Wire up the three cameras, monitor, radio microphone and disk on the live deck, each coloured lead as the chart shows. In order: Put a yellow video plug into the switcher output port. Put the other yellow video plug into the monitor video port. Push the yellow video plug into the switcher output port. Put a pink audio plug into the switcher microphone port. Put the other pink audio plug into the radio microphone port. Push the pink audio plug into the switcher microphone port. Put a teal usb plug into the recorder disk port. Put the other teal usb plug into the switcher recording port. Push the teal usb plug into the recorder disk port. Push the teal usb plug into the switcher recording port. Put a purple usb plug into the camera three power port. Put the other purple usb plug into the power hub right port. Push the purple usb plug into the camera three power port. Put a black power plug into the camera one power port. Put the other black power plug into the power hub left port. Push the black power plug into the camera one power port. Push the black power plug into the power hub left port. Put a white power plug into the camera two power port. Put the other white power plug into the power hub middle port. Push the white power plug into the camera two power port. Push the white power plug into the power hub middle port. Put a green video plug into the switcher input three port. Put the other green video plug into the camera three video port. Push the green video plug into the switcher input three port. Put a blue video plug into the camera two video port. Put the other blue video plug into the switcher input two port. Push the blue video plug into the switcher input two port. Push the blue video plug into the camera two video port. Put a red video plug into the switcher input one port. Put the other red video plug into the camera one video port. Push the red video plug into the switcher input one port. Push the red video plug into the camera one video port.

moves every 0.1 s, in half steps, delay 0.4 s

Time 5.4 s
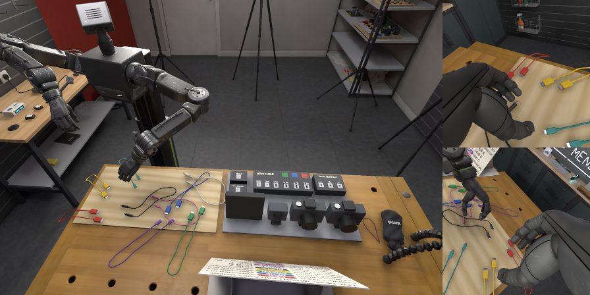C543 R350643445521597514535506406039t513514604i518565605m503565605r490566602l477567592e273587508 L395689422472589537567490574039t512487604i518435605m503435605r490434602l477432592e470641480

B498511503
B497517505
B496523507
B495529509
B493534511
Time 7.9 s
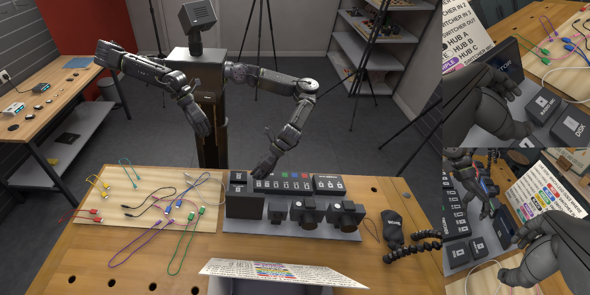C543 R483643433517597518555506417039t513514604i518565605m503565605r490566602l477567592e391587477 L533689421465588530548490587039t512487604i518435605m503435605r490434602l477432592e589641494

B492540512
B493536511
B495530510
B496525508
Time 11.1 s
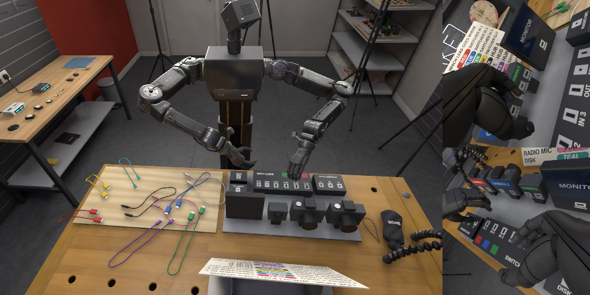C543 R526683434579539548527548416039t513513604i518565605m503565605r490566602l477567592e423629466 L569695418500596473569519570039t512487604i518435605m503435605r490434602l477432592e634651503

R470494482470476512500 L466484484488500498500
R450490468450460518500 L446474474482502496500
R436488460434448523500 L430468463478502494500
R426486453424440525500e478512514 L416462457474502492500
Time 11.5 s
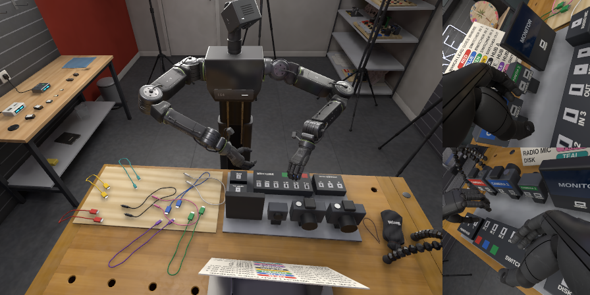C543 R526683433578540548527547416039t513513604i518565605m503565605r490566602l477567592e423629466 L569695418500596473569520570039t512487604i518435605m503435605r490434602l477432592e633652503

R422486451420438527500e484506510 L408460451472500490500
R422486451418436529500e482502512 L402458451470500490500
R422486453418436529500e482502512 L402456449470500488500
R422488455418434529500e484506512 L400456449470502486500
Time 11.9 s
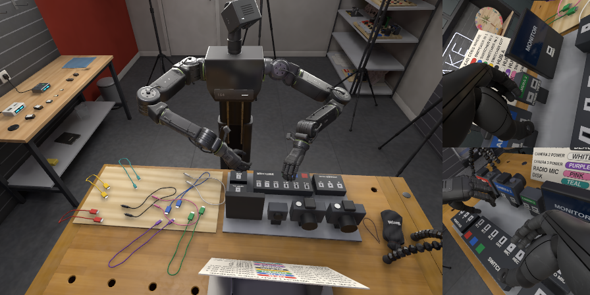C543 R519682428564559549541528413039t513513604i518565605m503565605r490566602l477567592e420632467 L562691413502593464570524567039t512487604i518435605m503435605r490434602l477432592e630657499

R420488455418434529500e480502514 L398458449470502486500
R420490455418436529500 L398460449468504484500
R420492457418436529500 L398466451468504484500
R420490457418436529500 L402468453466506484500
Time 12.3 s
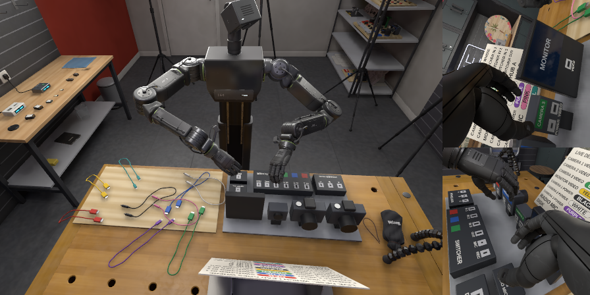C543 R506681420538586534568499427039t513513604i518565605m503565605r490566602l477567592e417632469 L547685404508587451572529563039t512487604i518435605m503435605r490434602l477432592e619668488

R422492459420438529500 L408472457468506484500
R430496463428444525500 L420480463470506486500
R442498472442454522500e482510516 L434486471474506488500
R464498482462470514500e490506510 L456492484
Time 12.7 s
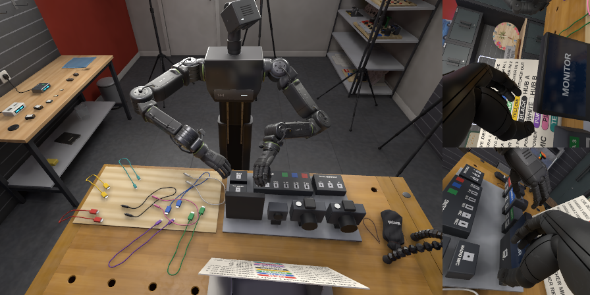C543 R493680411517599501590485459039t513513604i518565605m503565605r490566602l477567592e413633472 L532679395514577437576533557039t512487604i518435605m503435605r490434602l477432592e605673477

R482498492480484508500
hold
hold
L502500502498500500500
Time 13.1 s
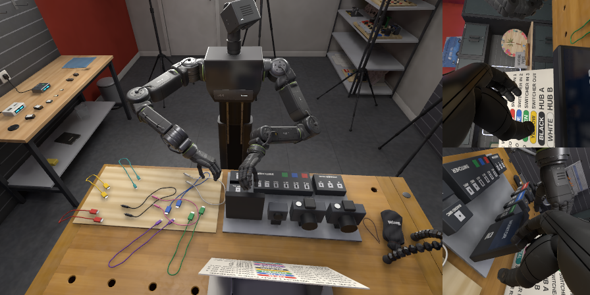C543 R481679404509593465599489495039t513513604i518565605m503565605r490566602l477567592e408636476 L519675388518564425580535549039t512487604i518435605m503435605r490434602l477432592e591675470

hold
R500498502
hold
hold
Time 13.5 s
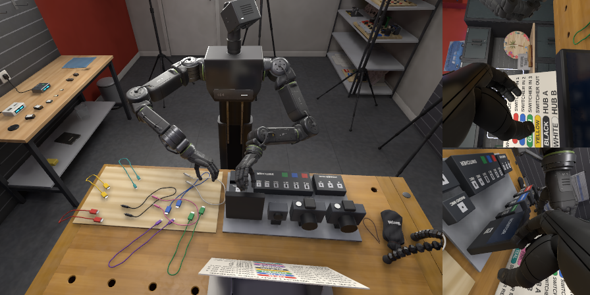C543 R480679403509592462599490498039t513513604i518565605m503565605r490566602l477567592e408636476 L518675388517563424581535548039t512487604i518435605m503435605r490434602l477432592e590675470

L502498502
R504498502 L504500502
hold
L504500502
hold
R502498504
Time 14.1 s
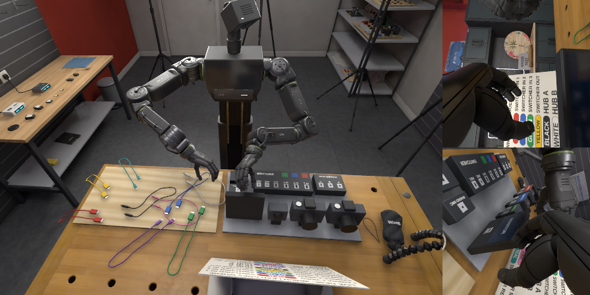C543 R480679403508592462599490498039t513513604i518565605m503565605r490566602l477567592e408636476 L518675388518562424581535547039t512487604i518435605m503435605r490434602l477432592e590676470

hold
hold
Li500499500m500501500
Lt500506501i499493501m500508497r500505498l500501500
Lt500514501i497484501m501523482r500519490l502514497
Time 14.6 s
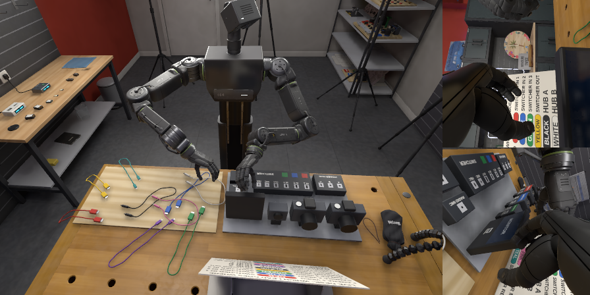C543 R481679403508592462599490498039t513513604i518565605m503565605r490566602l477567592e408636476 L518675388518562424581535547039t512487604i518435605m503435605r490434602l477432592e590676470

Lt501520500i496480499m501525469r501529473l505530485
Lt500518498i496484497m501517466r502524462l505532467
Lt501511498m500507479r501513468l502519466
Lm501502489l501506477
Lm500501495r501501495l500500491
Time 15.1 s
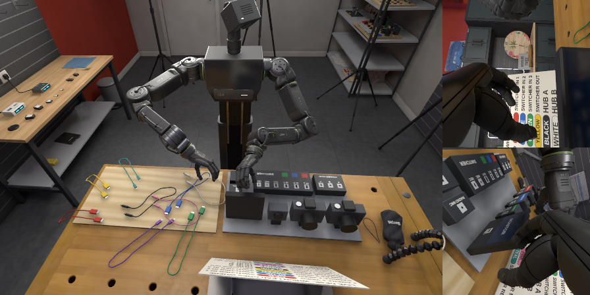C543 R481679403508592462599490498039t513513604i518565605m503565605r490566602l477567592e408636476 L518675388518562424581535547046t512496605i516423607m505452594r490448596l478442591e590676470

Lr501500498l501500497
Lr500500498l501500498
Ri500501500 Lr500499497l500499497
Rt499496501i499505501m500494498r500498499 Lr500500498l500500498
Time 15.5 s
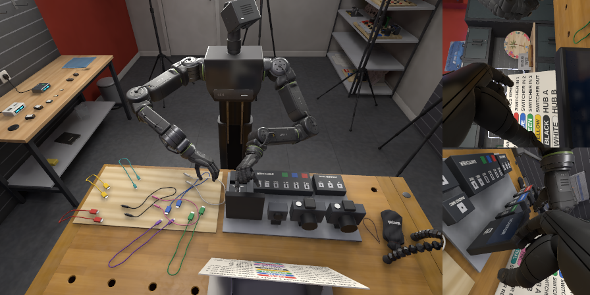C543 R481679403508592462599490498039t513513604i518565605m503565605r490566602l477567592e408636476 L518675388518562424581535547061t513510603i513411604m505463565r491467559l482468554e590676470

Rt500489501i498513501m501480487r500485493l501491499 Ll500500499
Rt500481500i496519499m501476474r501472478l504473490 Lr500500499l500500499
Rt500481498i496518497m501480463r502472464l506466471
Rt500487498m501490474r501485463l504478463
Ri499505499r500496477l501493471
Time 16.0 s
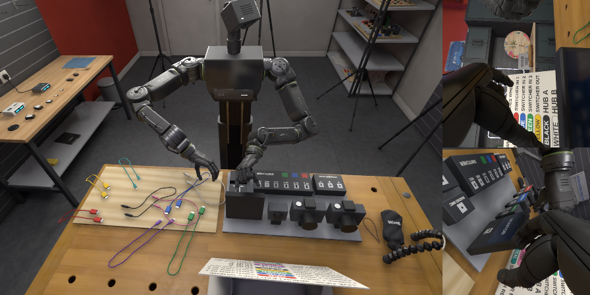C543 R481679403508592463599490498041t513511605i517568606m503561603r490564602l477567592e408636476 L518675388518562424581535547061t513511603i513411604m505464563r492467556l482468551e590676470

Rm500499495r500500493l500500488
Rr501500498
Rr501500498l500500498
hold
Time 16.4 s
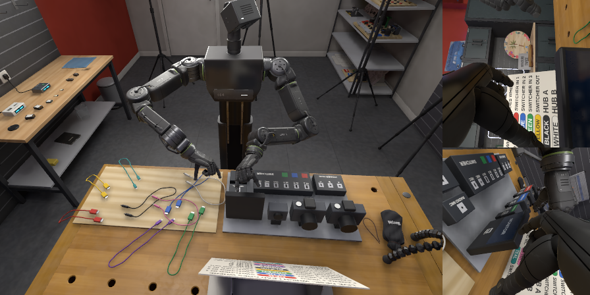C543 R481679403508592462599490498060t513490603i513589604m505536566r491534559l482533555e408636476 L518675388518562424581535547061t513511603i513411604m505464563r492467555l482467550e590676470

B499498500
Rl500500499 B498493501
B497487503
B496481504
B494475504
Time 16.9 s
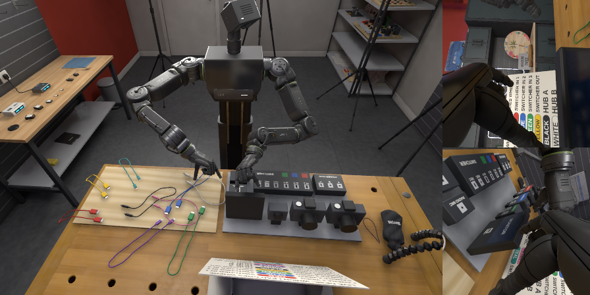C543 R481679403508592463599490498060t513490603i513589604m505536563r492534556l482533551e408636476 L518675388518562424581535547061t513511603i513411604m505464563r492467555l482467550e590676470

B493470505
B492465507
B491460508
B489454508
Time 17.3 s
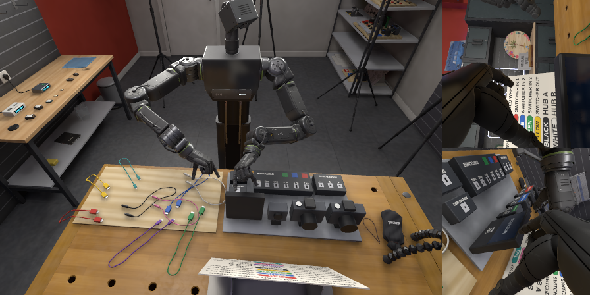C543 R477679405509592463600490499060t513490603i513589604m505536563r492534556l482533551e402636478 L514675389518562424580535548061t513511603i513411604m505464563r492467555l482467550e584676473

B488450509
B488446510
B487442510
B486438511
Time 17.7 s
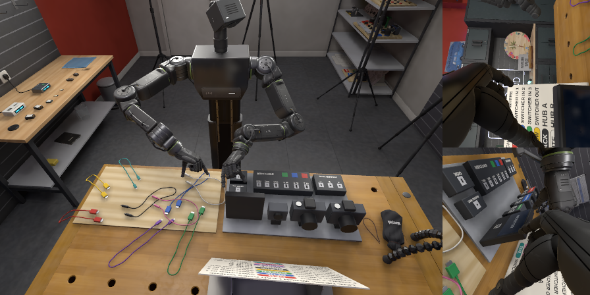C543 R466679408509592463600490500060t513490603i513589604m505536563r492534556l482533550e392636479 L504675393519562424579535549061t513511603i513411604m505464563r492467555l482467550e574676478

B485435512
B485433512
B484431512
B484429513
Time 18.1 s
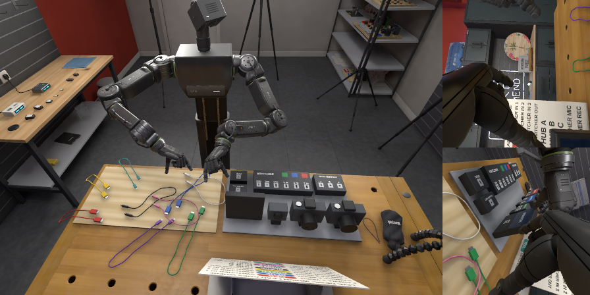C543 R446679414510592463599490503060t513490603i513589604m505536563r492534556l482533550e367636484 L485675401522562425578535552061t513511603i513411604m505464563r492467555l482467550e549676489

B483427514
B483426514
B483425513
B484425513
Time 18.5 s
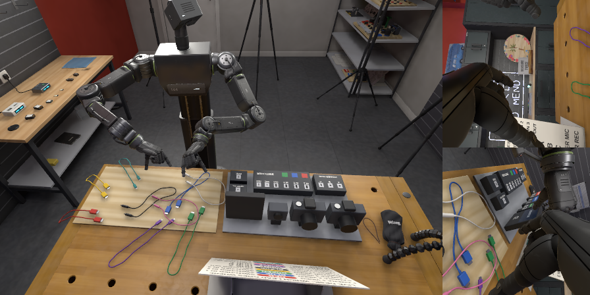C543 R424679421512592463599490507060t513490603i513589604m505536563r492534556l482533550e341636487 L462675408524562426576535555061t513511603i513411604m505464563r492467555l482467550e524676498

B483426513
B483427513
B484428513
B485430513
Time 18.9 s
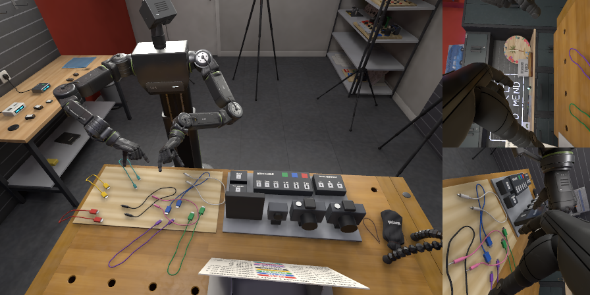C543 R402679426513592464599490510060t513490603i513589604m505536563r492534556l482533550e321636489 L441675415527562427574535557061t513511603i513411604m505464563r492467555l482467550e503676506

B485433513
B485435512
B486438511
L502498504 B486442510
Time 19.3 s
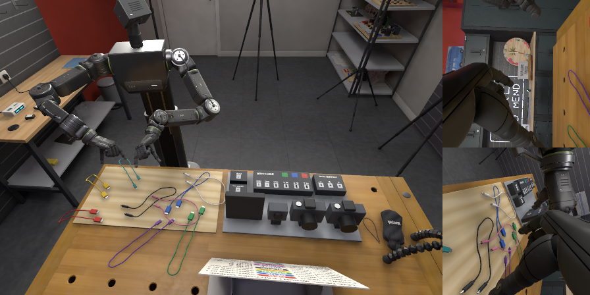C543 R377679431514592464599490514060t513490603i513589604m505536563r492534556l482533550e294636491 L416675421530562428572535560061t513511603i513411604m505464563r492467555l482467550e475676514

B487446510
B488450509
B490454508
B491459507
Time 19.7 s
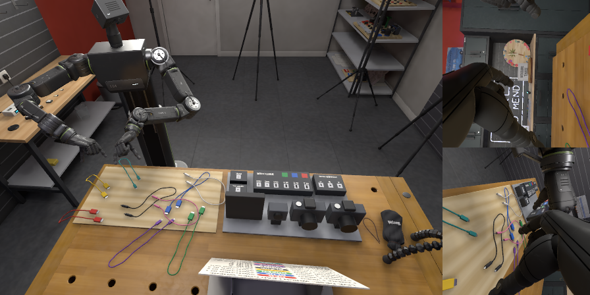C543 R355679434516592465598490517060t513490603i513589604m505536563r492534556l482533550e270636492 L394675426532562429570535562061t513511603i513411604m505464563r492467555l482467550e449676521

B492464507
B493470506
B494476505
B495481503
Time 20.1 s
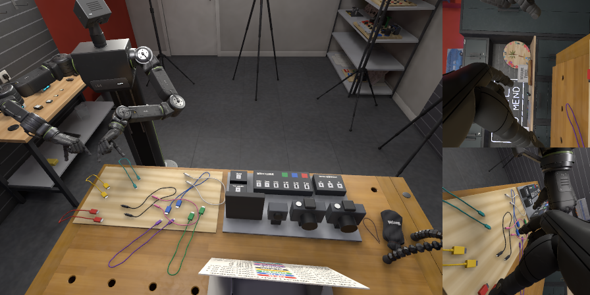C543 R335679437517592465597490520060t513490603i513589604m505536563r492534556l482533550e247636492 L375675430534562430568535564061t513511603i513411604m505464563r492467555l482467550e426676527

B497486502
B498492501
hold
hold
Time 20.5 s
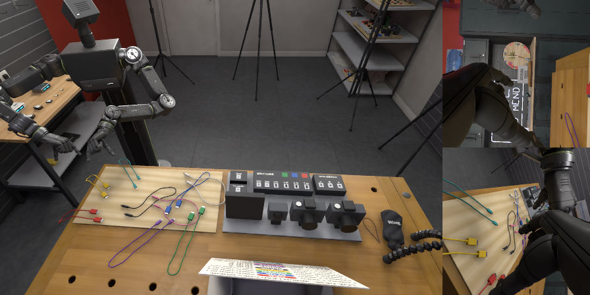C543 R326679438517592466597490521060t513490603i513589604m505536563r492534556l482533550e239636491 L366675432535562430567535565061t513511603i513411604m505464563r492467555l482467550e418676529

hold
hold
L490528496504498494500t499498501i500507502
L482560488510496488500t499492501i500514502
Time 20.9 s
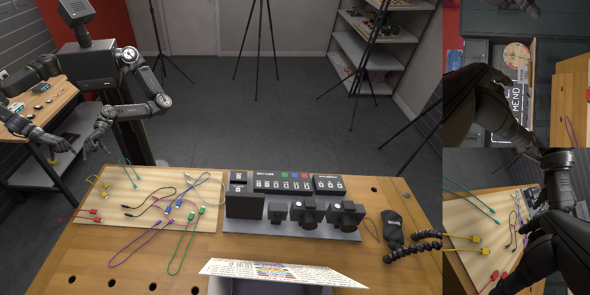C543 R323679438517592466597490522060t513490603i513589604m505536563r492534556l482533550e235636491 L363675432536562430567535566061t513511603i513411604m505464563r492467555l482467550e414676530

L472604478518492480500t500488501i500516501
L466630472522490476500t500488501i500512500
L460650468526488472500i500504500
L458654468526488470500t500496499i500503500
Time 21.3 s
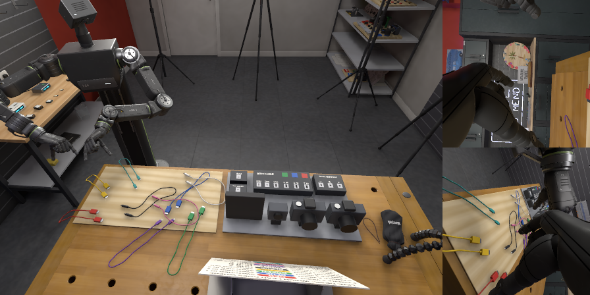C543 R324679438517592466597490522060t513490603i513589604m505536563r492534556l482533550e235636492 L363676432536562431567535566060t513510603i513413604m505464563r492467555l482467550e414676530

L460640472524490472500t500497498
L466616478520492476500t500500499i500505500m500500499
L478576488t501480498i502523496m500500498r500499499l500500499
Lt500497500i500499500m501500500r500499500l500500501
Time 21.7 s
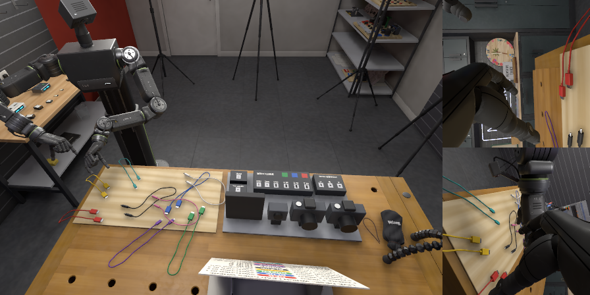C543 R323679438517592466597490522060t513490603i513589604m505536563r492534556l482533550e236636491 L359697427548565441566517573038t513496606i513429605m505464563r492467555l482467550e400680525

Lt500499500i500493500r500500501l500500501
Li499488501m500500501
hold
hold
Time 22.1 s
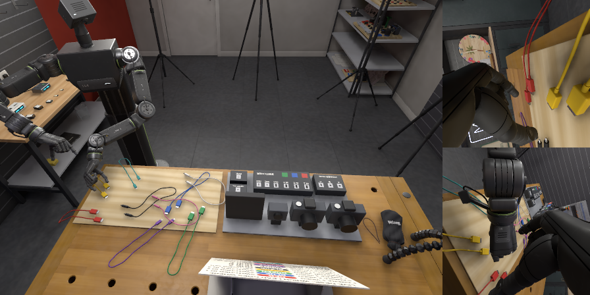C543 R323679438517592466597490522060t513490603i513589604m505536563r492534556l482533550e235636492 L354714423558564450564502577029t513491604i513437605m505464562r492466555l482467550e390681522

L500512498t500494500i500505500
L500524496
L500540496i500505500
L500546498502500500500t500496500i500505500
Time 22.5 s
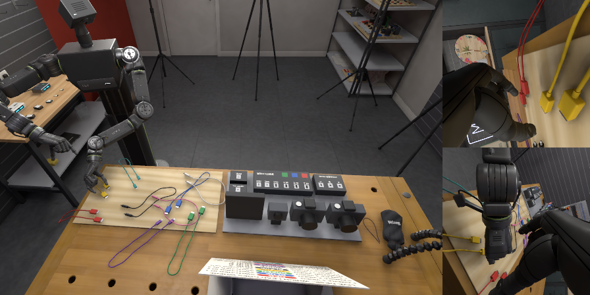C543 R323679438517592466597490522060t513490603i513589604m505536563r492534556l482533550e235636492 L354716423559564451564500577030t513490604i513431605m505464562r492466556l482467550e389681522

L500544500t500496500
L500536502t500496500i500504500
L500522502t500496500i500504500
Lt500496500i500504500
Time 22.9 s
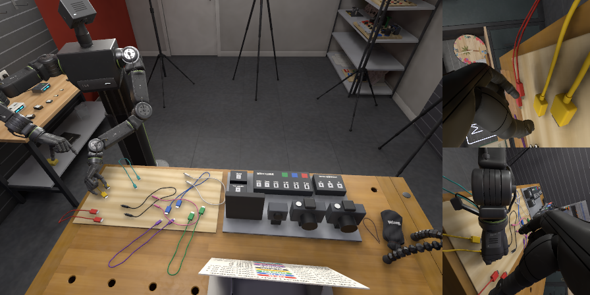C543 R323679438517592466597490522060t513490603i513589604m505536563r492534556l482533550e235636492 L353721422559564451564500577022t513484604i513437605m505464562r492466556l482467550e386682522

Lt500496500i500504500
Lt500496500i500504500
Lt500496500i500504500
Lt500496500i500505500
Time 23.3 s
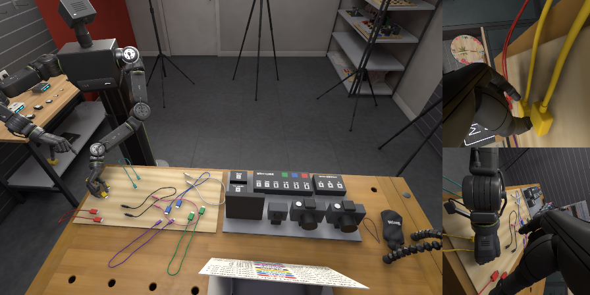C543 R323679438517592466597490522060t513490603i513589604m505536563r492534556l482533550e235636492 L353726422559565451564500577015t513480605i513441605m505464562r492466556l482467550e385682522

Li500505500
Lt501493498i501506498m500500499r500500499l500500499
Lt501486495i502513495m500500498r500500497l501500498
Lt502480493i503518493m500500497
Ll501500498
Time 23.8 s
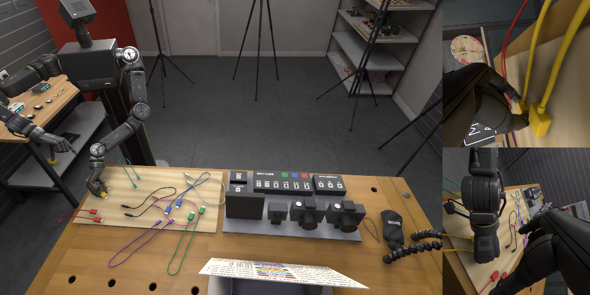C543 R323679438517592466597490522060t513490603i513589604m505536563r492534556l482533550e235636492 L353726422559565451564500577009t513476605i513446606m505464562r492466556l482467550e384682522

Li503518493m500500497r500500498l501500498
Lr500500498
Lm500500497r500500498l500500498
hold
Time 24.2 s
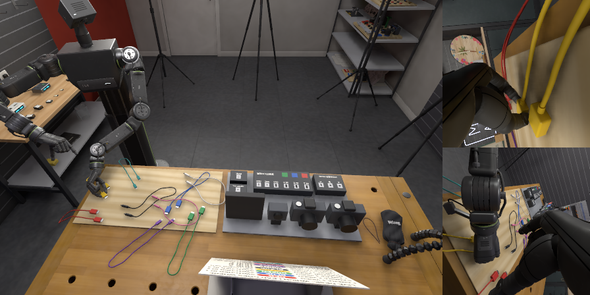C543 R323679438517592466597490522060t513490603i513589604m505536563r492534556l482533550e235636492 L353726422559565451564500577007t513474604i513447605m505464560r492466553l483467548e384682522

Lm500500497r500500498l500500498
Rt500501500i500499500
R494506504488496500500t500507501i500493501 L502478504m500500498r500500498l500499498e510490492
R486514504474488502500t500512501i500489501 L504452504
R494536502458476498500t500515501i500485501 L520422510498500500500m500499498r500499498
R514558498448464492500t500512500i500487500 L540404520
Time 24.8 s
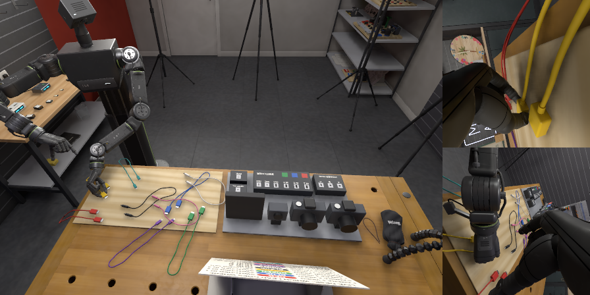C543 R323679438517592466597490522060t513490603i513589604m505536563r492534556l482533550e235636492 L353726422559565451564500577007t513474604i513447605m505463556r492467551l482467546e384682522

R546578492446454486500t500503500i500495500m500500499 L572406535498500500500
R572590487450450482500t500502500i500499500 L602422547496500502500
R590598487458450482500t500505500i500496500 L624436553r499499499l500499499
R598600487464452484500t500514499i500488499m501500498r500500498l501500498 L634446559496498502500
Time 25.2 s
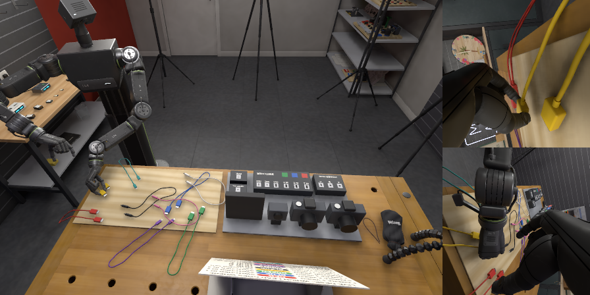C543 R322681438519588457596493528043t513501605i513577605m505536563r492534556l482533550e233637493 L354721422559565451564500577007t513474604i513447605m505463554r492466548l482466544e387681521

R596602495472456488500t500499500i500499500m501500500r500500499l501500500 L634448559496498502500
R592600501480460492500t500498500m500500501e626574497 L630450559496498502500e611468567
R576592509490468498500r500500501e618550497 L614454553e598464561
R560578512498476504500e604528497 L596462545496498500500e580464553
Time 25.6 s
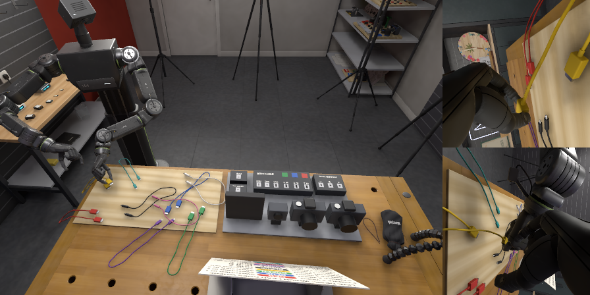C543 R331694435540572443585495553033t513507605i513570605m505536562r492534556l482533550e239652493 L366708428558564450564502577007t513474604i513447605m505463553r492465548l482466543e403680526

R538554512502484506500 L566474531e552474536
R520528508
hold
hold
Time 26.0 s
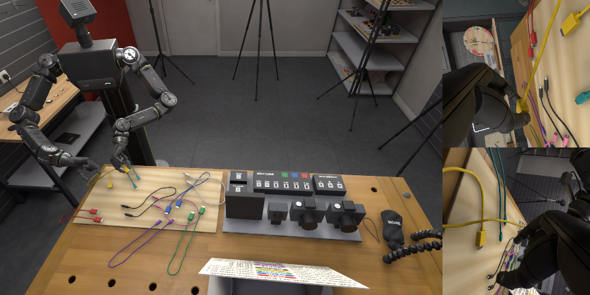C543 R348711435557563447569499573030t513510605i513569605m505536563r492534555l483533550e261666493 L388699438557564449564505577007t513474604i513447605m505463553r491465547l482465543e424675539

L498498504
hold
hold
hold
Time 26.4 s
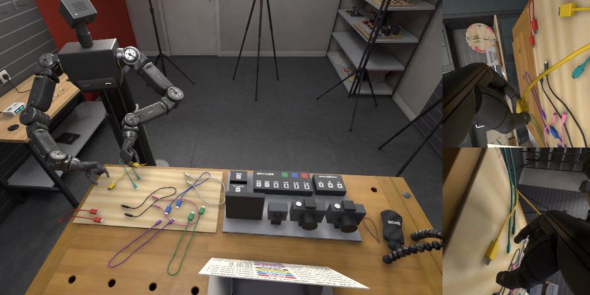C543 R352716436558564451565500576031t513510605i513569605m505536563r492534556l483533550e266667493 L395697441558563448563505577007t513474604i513447605m505463553r491465547l482465543e427673542

hold
R496498502 L496498502
hold
hold
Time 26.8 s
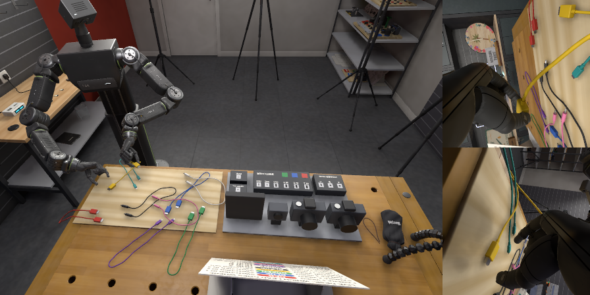C543 R352716436558565451565500576031t513510605i513569605m505536563r492534556l483533550e266667493 L395697441558563448563505577007t513474604i513447605m505463553r491465547l482465543e428673542

R496498504
hold
hold
hold
R494494504514512500500 L474482498490506506500
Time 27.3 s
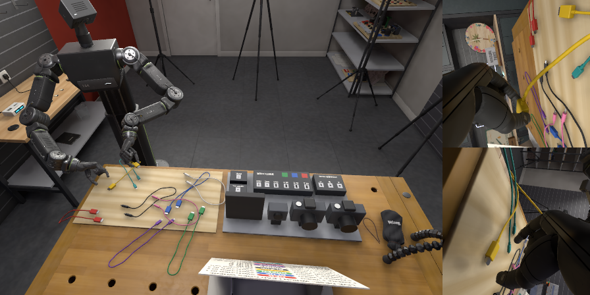C543 R351716436558565451565500576031t513510605i513569605m505536563r492534556l483533550e266667493 L395697441558563448563505577007t513474604i513447605m505463553r491465547l482465543e428673542

R488490508530526498500 L450464494476512512500
R480486510550544498500 L416440489460518520500
R474484514564556496500 L394424485448524524500
R470480514574564497500e454478496 L376412483440526528500
R470480514578568497500e454470494 L368408481436530530500
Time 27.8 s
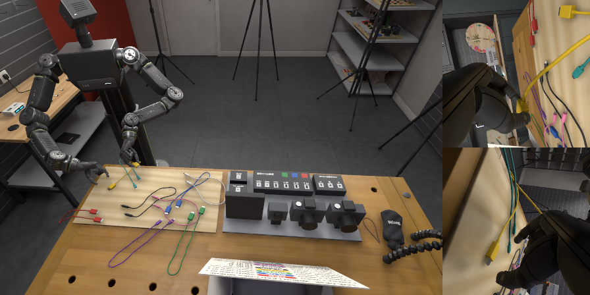C543 R351716436558565451566499575031t513510605i513569605m505536563r492534556l483533550e265667493 L394697441557563448564506577007t513474604i513447605m505463553r491465547l482465543e427673542

R468480514582570497500e456462490 L366404481434530529500
R468482514582570497500e460460490 L372398481436530530500
R468482514582570497500e462454490 L394382485446524524500
R466482512582570497500e466448488 L422364489460518518500
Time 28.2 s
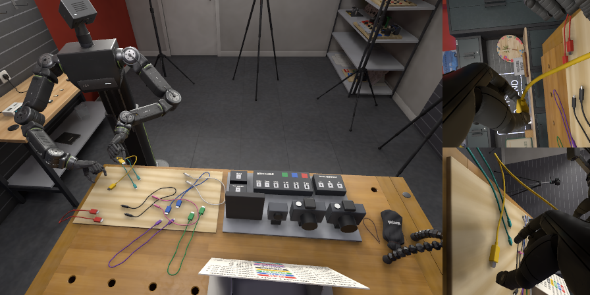C543 R347714438544581461585476547031t513509605i513569605m505536563r492534556l483533550e257664493 L377684437541552425570535562007t513474604i513447605m505463553r491465547l482465543e420681542

R466484512582570497500e470442488 L454350496476510510500
R466484512582570497500e474438488 L480344498
R466484512584570497500e480436488 L494352502
R466484514584570497500e484434488 L500362504
